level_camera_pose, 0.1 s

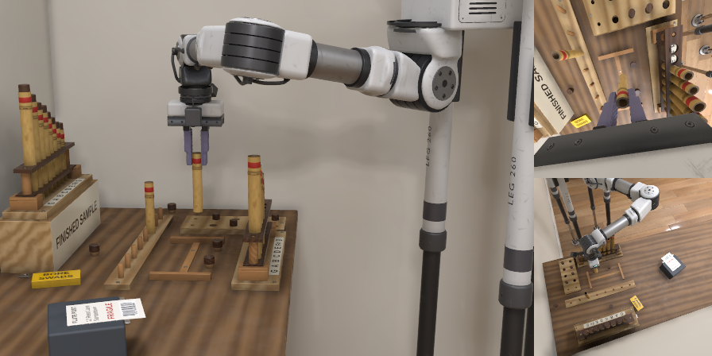R -148 353 1590, -1 100 1, 100 1 -7, 19. Base. Camera 1308, 0 24 97, 100 1 0
R463588647499600501600501493019 B500500500

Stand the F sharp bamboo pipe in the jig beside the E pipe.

R477585649500600501600500493016
